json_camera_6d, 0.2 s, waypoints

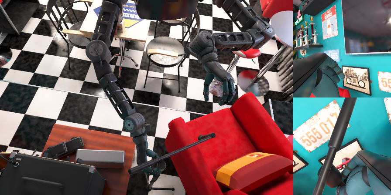R 56 300 866, 79 56 24, -48 81 -33, 9, tips 15 36 124, 19 58 125, 4 62 125, -13 59 122. L 244 8 730, -13 97 21, -65 -24 72, 44, tips 15 -18 124, 21 -77 125, 4 -77 125, -12 -77 122. Base. Camera 1331, 5 -50 -86
{"right": {"position": [0.056, 0.300, 0.866], "rotation": [0.381, -0.146, -0.913, -0.480, 0.813, -0.330], "gripper": 0.009, "thumb": [0.015, 0.036, 0.124], "index": [0.019, 0.058, 0.125], "middle": [0.004, 0.062, 0.125], "ring": [-0.013, 0.059, 0.122]}, "left": {"position": [0.244, 0.008, 0.730], "rotation": [-0.746, 0.043, -0.664, -0.653, -0.242, 0.718], "gripper": 0.044, "thumb": [0.015, -0.018, 0.124], "index": [0.021, -0.077, 0.125], "middle": [0.004, -0.077, 0.125], "ring": [-0.012, -0.077, 0.122]}, "base": [0.000, 0.000, 0.000]}

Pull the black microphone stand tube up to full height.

{"right": {"position": [0.057, 0.291, 0.851], "rotation": [0.374, -0.145, -0.916, -0.479, 0.816, -0.325], "gripper": 0.000, "thumb": [0.020, 0.073, 0.103], "index": [0.020, 0.037, 0.115], "middle": [0.005, 0.051, 0.120], "ring": [-0.012, 0.051, 0.119]}, "left": {"position": [0.244, 0.008, 0.730], "rotation": [-0.746, 0.042, -0.665, -0.653, -0.242, 0.718], "gripper": 0.045, "thumb": [0.015, -0.017, 0.124], "index": [0.021, -0.077, 0.125], "middle": [0.004, -0.077, 0.125], "ring": [-0.012, -0.077, 0.122]}, "base": [0.000, 0.000, 0.000]}
